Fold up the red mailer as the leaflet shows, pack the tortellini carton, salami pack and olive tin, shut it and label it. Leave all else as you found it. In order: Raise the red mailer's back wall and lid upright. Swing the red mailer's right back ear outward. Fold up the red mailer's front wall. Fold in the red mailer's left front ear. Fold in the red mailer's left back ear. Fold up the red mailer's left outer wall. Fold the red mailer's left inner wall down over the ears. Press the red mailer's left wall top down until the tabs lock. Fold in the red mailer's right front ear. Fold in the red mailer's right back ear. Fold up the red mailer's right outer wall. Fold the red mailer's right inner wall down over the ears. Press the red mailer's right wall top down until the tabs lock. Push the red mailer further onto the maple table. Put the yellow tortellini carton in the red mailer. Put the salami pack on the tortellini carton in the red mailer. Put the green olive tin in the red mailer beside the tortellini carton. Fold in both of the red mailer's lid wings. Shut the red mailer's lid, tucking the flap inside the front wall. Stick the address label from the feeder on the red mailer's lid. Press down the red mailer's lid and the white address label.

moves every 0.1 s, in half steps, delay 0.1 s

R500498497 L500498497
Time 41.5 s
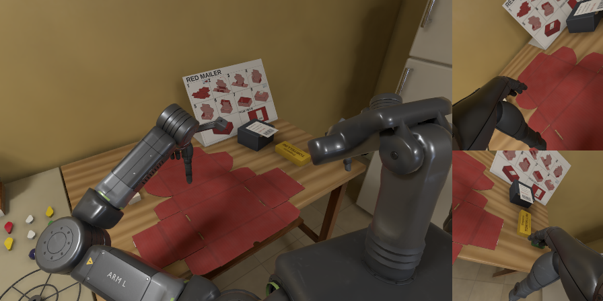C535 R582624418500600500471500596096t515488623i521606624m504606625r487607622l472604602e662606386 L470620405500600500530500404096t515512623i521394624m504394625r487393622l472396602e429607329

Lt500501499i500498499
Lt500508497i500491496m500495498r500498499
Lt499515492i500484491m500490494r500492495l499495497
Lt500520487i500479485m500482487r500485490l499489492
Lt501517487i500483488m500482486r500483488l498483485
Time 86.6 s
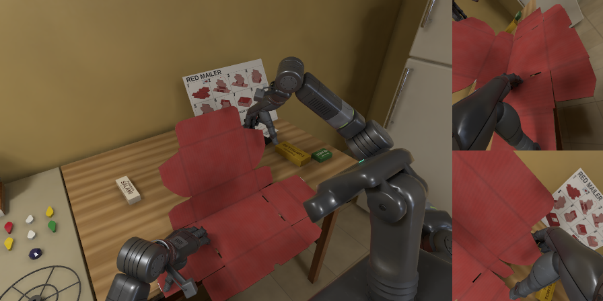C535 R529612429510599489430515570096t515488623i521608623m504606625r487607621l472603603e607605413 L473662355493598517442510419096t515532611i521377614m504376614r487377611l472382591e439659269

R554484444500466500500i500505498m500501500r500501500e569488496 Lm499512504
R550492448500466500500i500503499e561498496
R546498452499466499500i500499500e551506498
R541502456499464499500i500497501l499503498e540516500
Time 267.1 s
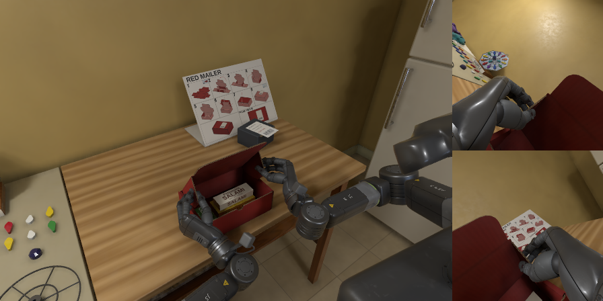C535 R525627412420514559553468579009t517536624i520562627m504556626r488551621l473553610e621631394 L478627383489482598594532516000t516459623i520444626m504445625r488451621l472450609e452641287

Rt499484500i500515497m500519499r500518501l500520500
Rt499482500i501520497m500518499r500519501l500521500
Rt499481500i501519499m500516500r500519500l500518500
Rt499484500i501513501m500514500r500514501l500517499
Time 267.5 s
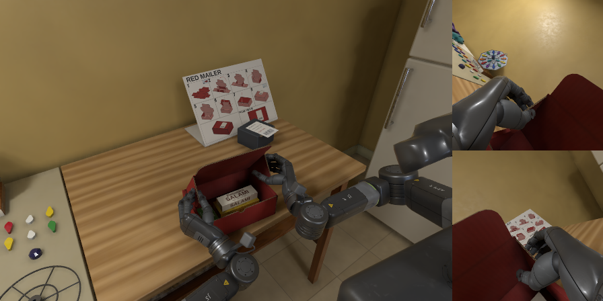C535 R525627412420515559552468579050t515516624i521583624m504579625r487574622l472579610e621631394 L479627383490482598594532515000t516459624i521445625m505447624r488452621l472450609e452641287

Rt500491500i500505501r500513500
Rt500496500i500500501m500504500
Lm500510495r500500501
hold
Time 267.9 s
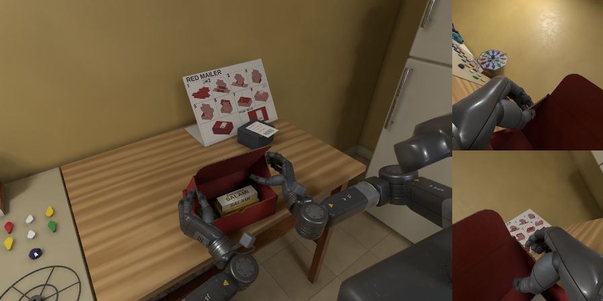C535 R525628412420515559552468579066t515506624i521587625m504587625r487587622l472590609e621631394 L479627383491482598594532515000t516459624i521445625m504447624r488452621l472450609e452641287

Re503508497
hold
Re504516493
R504498499
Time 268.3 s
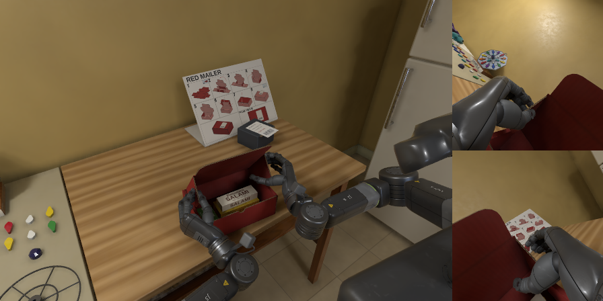C535 R525628412421515559552468579066t515506624i521587625m504587625r487587622l472590609e621633393 L479627383491482598594532515000t516459624i521445625m503448624r488452622l472450609e452641287

R509496494e510520490
R531492478e526534483
R555484465500498497500e544542479
R558464479500494486500e557522489
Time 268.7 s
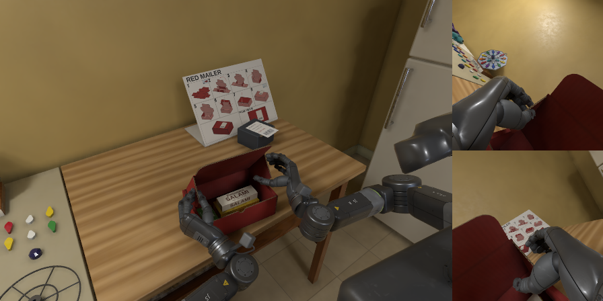C535 R531626408420516558552468579066t515506624i521587625m504587625r487587622l472590609e626639390 L479627383491482598594532515000t516459624i521445625m503448624r488452622l472450609e452641287

R549442505502490473500e559480506 L499504499
R537432520500486466500e555442522
R527434524500486463500e548426526 Lt499468482
R515438524500486463500e535424524
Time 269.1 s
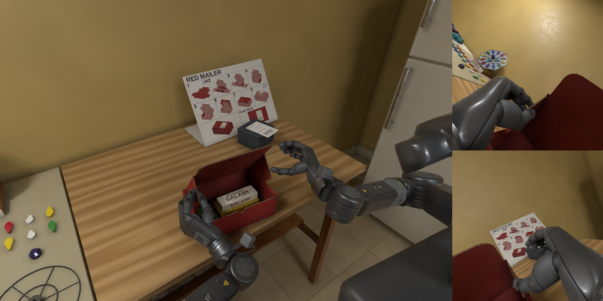C535 R539615411421534551536457583066t515506624i521587625m504587625r487587622l472590609e638630393 L479627383490482598594532515000t516459624i521445625m503448624r488452622l472450609e452641287

R508440523502486465500e524426521
R500448517502486465500e511430517
R494450514500486463500e503432514
R487450513500486463500e494430514
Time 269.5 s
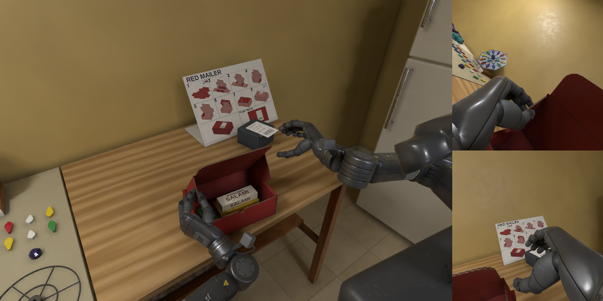C535 R540605415427552545517451585066t515506624i521587625m504587625r487587622l472590609e641619396 L479627383490483598594532515000t515459623i521445625m503448624r488452622l472450609e452641287

R486454511500486463500
R480456508500486463500
R473458504499486465500
R455464494500486463500
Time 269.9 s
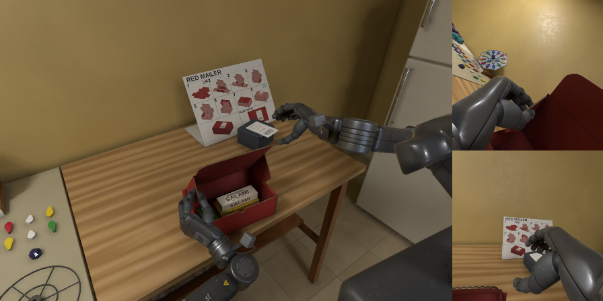C535 R535595417442573536491450586066t515506624i521587625m504587625r487587622l472590609e637601399 L479627383490483598594532515000t515459623i521445625m503448624r488452622l472450609e452641287

R436472484502486465500
R422480475502488467500e412442499
R418486471500490469500
R425492473500490475500
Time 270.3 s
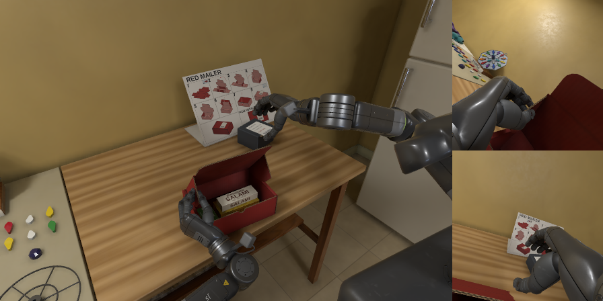C535 R520592413459585532471454584066t515506624i521587625m504587625r487587622l472590609e619589399 L479627383490483598594532515000t515459623i521445625m503448624r488452622l472450609e452641287

R431498473502492479500
R437500476502494482500e431466481
R437504473500494483500e435462477 Lt499468483
R437504476502492484500
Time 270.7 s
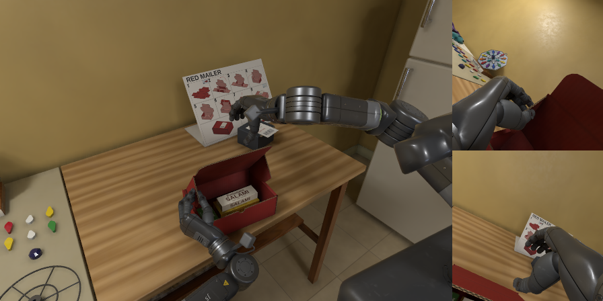C535 R506592407471591530460460582066t515506624i521587625m504587625r487587622l472590609e603582395 L479627383490482598594532515000t515459623i521445625m503448624r488452622l472450609e452641287

R437502476502492484500
R438504474500494483500
R441504471500494486500
R462504470500496492500e462474473
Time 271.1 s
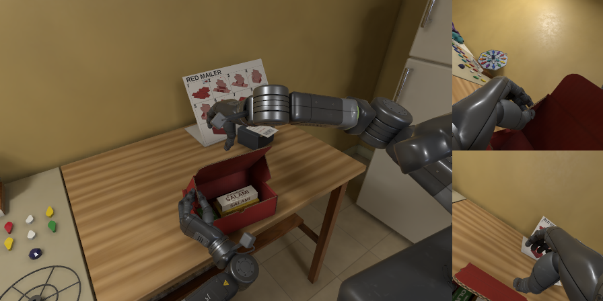C535 R492594402481594529451465580066t515506624i521587625m504587625r487587622l472590609e588579389 L479627383490482598594532515000t515459624i521445625m503448624r488452622l472450609e452641287

R486506466e486470483
R503506466500500500500e500470489
R507510468e503474492
R512516472499500499500e506486497
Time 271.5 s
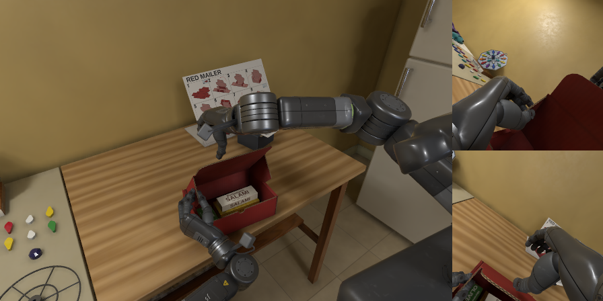C535 R490596395482594529450466580066t515506624i521587625m504587625r487587622l472590609e587572386 L479627383490482598594532515000t515459623i521445625m503448624r488452622l472450609e452641287

R516522476e501500501 Lt498469483
R516524479496500499500
R514530480496500499500t500497500 Lr500503498
R511534486496500496500
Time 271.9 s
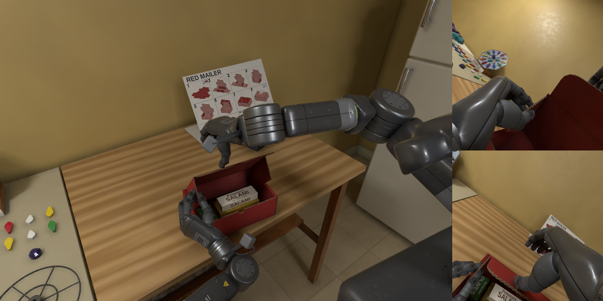C535 R493601390483595527450468580061t515511624i521587625m504587625r487587622l472590609e587573387 L479628383490483598594532515000t515460624i521445625m503448624r488452621l472450609e452641287

R510538490496500496500t499493500
R507540493496500496500t499492500
R506542497494500497500t499491500
R503538503487500493500t498491500
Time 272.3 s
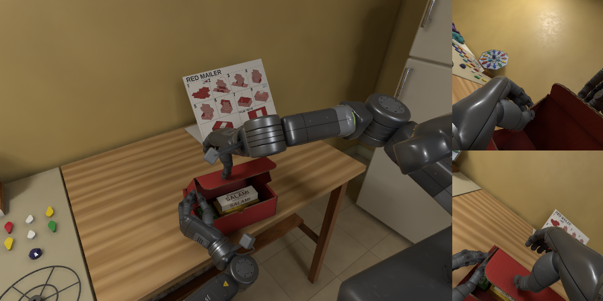C535 R494608389485596523449473582062t516510624i521587625m504587625r487587622l472590609e587577388 L479628383490483598594532515000t514460624i520446625m504449624r487453620l472450609e452641287

R503534506482500487500t498490500 Lt499467483m501507496r501501500
R501530507475498483500t498491499e492506497
R503528509473498481500t498494499e493490493
R500526511479500487500e494494494
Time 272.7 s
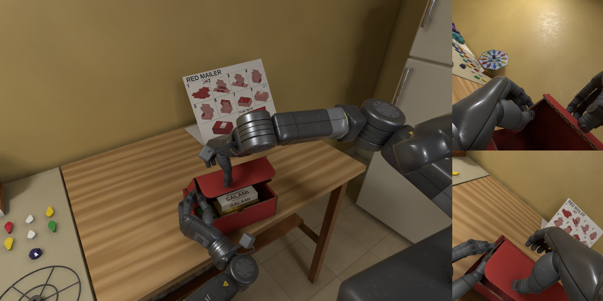C535 R494615390496600506447493584071t515501624i521587625m504587625r487587622l472590609e586578387 L478628383490483598594532515000t514460624i520446625m504449624r488453621l472450609e453641287

R499526513t499499500
R497528514499500499500t499502500
R496524516t499504500
R497516511t499505500
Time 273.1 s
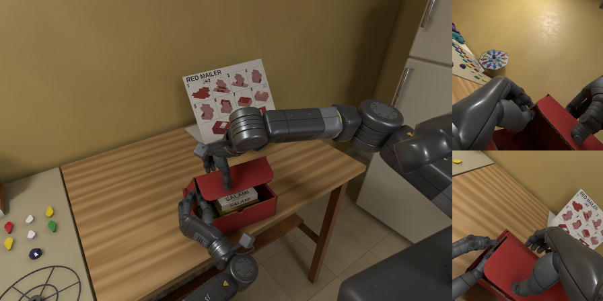C535 R493620392499600501446499584072t515500624i521587625m504587625r487587622l472590609e584580387 L478628383490483598594532515000t514460624i520446625m504449624r488453621l472450609e453641287

Rt499506501
Rt499506501
R501500501t500507501
Rt500508500
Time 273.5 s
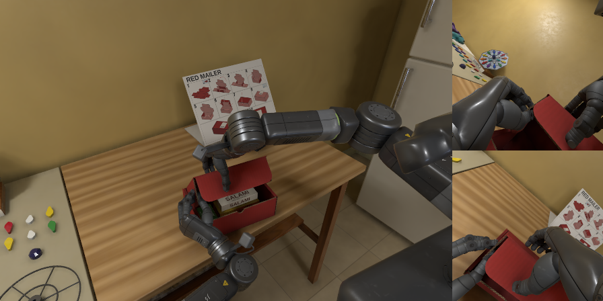C535 R493621392499600501446499584071t514501624i521587625m504587625r487587622l472590609e584581387 L478628383490483598594532515000t514460624i520446625m504449624r488453621l472450609e453641287

Rt500509500
Rt500509500
Rt501509500
Rt501509500
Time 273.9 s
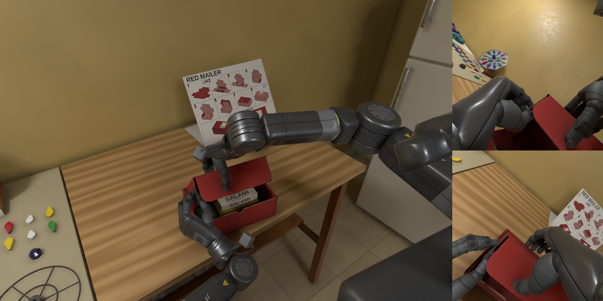C535 R492621392499600501446499584069t514504624i521587625m504587625r487587622l472590609e584581387 L478628383490483598594532515000t514460624i520446625m504449624r488453621l472450609e452641287

Rt501510501
hold
Lt499476489i499519491m501505497
Rt502509500 Lt500493498i500506498m500501499r500501500
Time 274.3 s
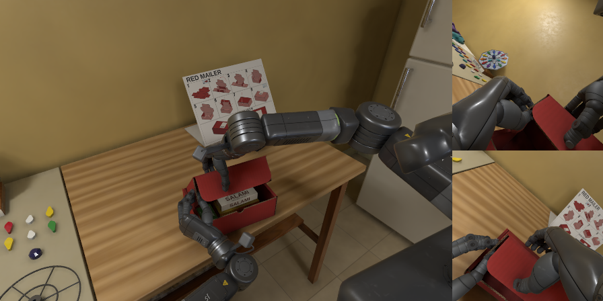C535 R493621392499600501446499584067t514505625i521587625m504587625r487587622l472590609e584581387 L478628383490483598594532515000t514460624i521446625m504449624r488453621l472450609e452641287

Rt502509500 Lt500501500i500499500m500499500r500499500l500499500e503508492
L504498496t500501500i500499500m500498500r500498500l500498500
Lt499501499i500498499m500498500r500497500l500497500
Lt499502499i500499499m500497500r500497500l500497500
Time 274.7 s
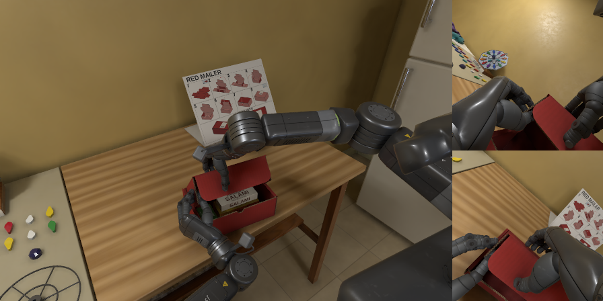C535 R493621392499600501446499584065t514507625i521587625m504587625r487587622l472590609e584581387 L478628383490483598594532515003t515463624i521443625m504447624r488451621l472448609e453642286

Lt499506500i500494500m500493501r500492500l500492500
Rt502506500 L503500500t500511500i500488500m500487501r500484501l500483500
Lt501515501i500484500m500486501r500480501
Rt501505500 Lt501517501i500483500m500485501r500479501l500481500
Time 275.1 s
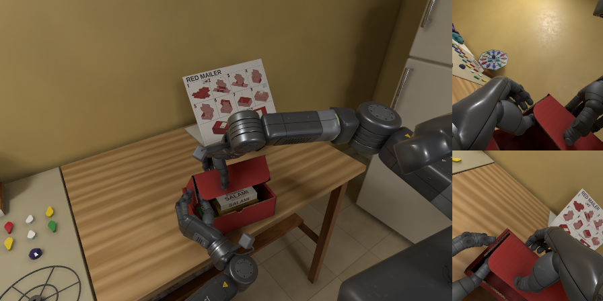C535 R492621393499600501446498584064t515509625i521588625m504587625r487587622l472590609e584581387 L478628383490484598594532514025t515473624i521431625m504435625r488436622l472433609e453642286

Rt501504500 Lt500518500i500483500m500483500r500481500l499480500
Lt500519500i500483500m500482501r499480500l500480499
Rt501503500 Lt500519500i500483500m500480500r499480500l500483497
Ri500498500 Lt500518500i500483500m500480500r500481500l500486495
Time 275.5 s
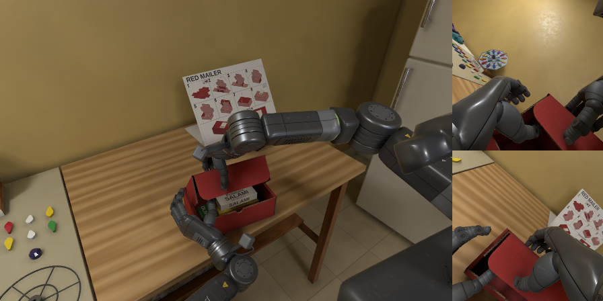C535 R492621393499600501446498584064t515508625i521588625m504587625r487587622l472590609e584581387 L478628383491484598594532514070t515496625i521409625m504412626r487410622l472408608e453642286

Rt501503500 Lt500517498i500484498m500480499r500485499l500487493
Rt501502500 Lt500511498r500489499
Lr500493499l500495497
Ll499496498
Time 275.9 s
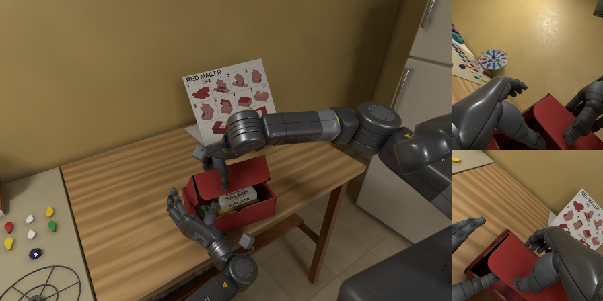C535 R492621393499600501447498584065t516508624i521587625m504587625r487587622l472590609e584581387 L478628383490484598594532514096t515513623i521393624m504393625r487393621l473399604e453642286

Rt500502500 Ll499496498
Ri499499501
Rt500502500 Le504510493
Rt500502500 L503498497
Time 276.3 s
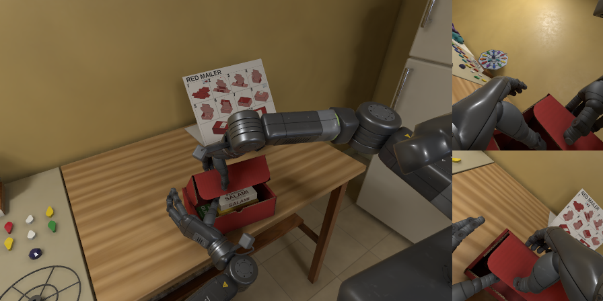C535 R492621393499600501447498584065t515507624i521587626m504587625r487587622l472590609e584581387 L478628383490484598594532514096t515513623i521393623m504393625r488392621l472395602e453643286

L503500489
Rt500502500 L506502460
R503500500t500502500i500499499 L505506436500502503500
L486502441494508508500e485482416
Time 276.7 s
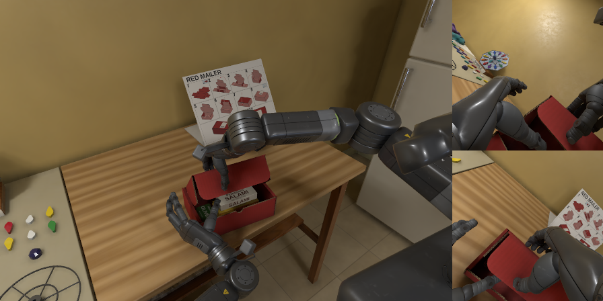C535 R492621393499600501447498584066t515507624i520587626m504587625r487587622l472590609e584581387 L479629375491484598594533514096t515513623i521393623m504393625r488392621l472395602e452642279

Ri501499499 L469494460490516515500e494484388
L462490476490518518500e505490383
Rt499502500 L463488486489518520500e518496395
L468488493489520520500e525502411
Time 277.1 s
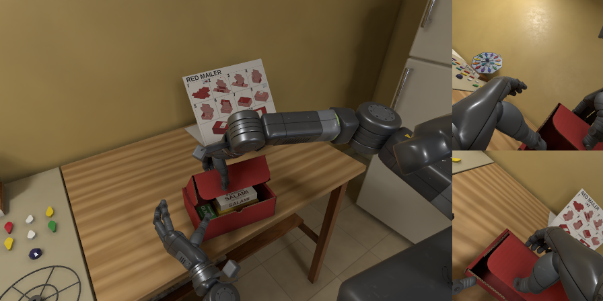C535 R492621393499600501447498585066t515507624i521587625m504587625r487587622l472590609e584581387 L472628369505492600590544499096t515513623i521393623m504393625r488392621l472395602e453640257

L466490497487522521500e532508421
L466490500486522525500e537516435
L467490504484522527500e539524451
Ri500500501 L470492507486524525500e537532472
